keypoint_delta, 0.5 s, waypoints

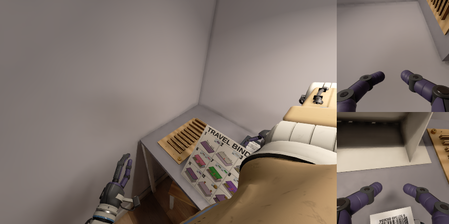R 395 550 350, -62 76 -18, -47 -19 86, 31, tips 0 -24 146, 0 23 146. L -151 442 254, 14 0 99, 0 100 0, 24, tips 0 20 146, 0 -20 146. Base. Head -40 39. Camera 671, 0 63 78, 100 0 0

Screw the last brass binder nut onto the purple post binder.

R338532574438447516450424503t500500500i500500500 L500500500500505500500496500i500500500 B500500500 E501500
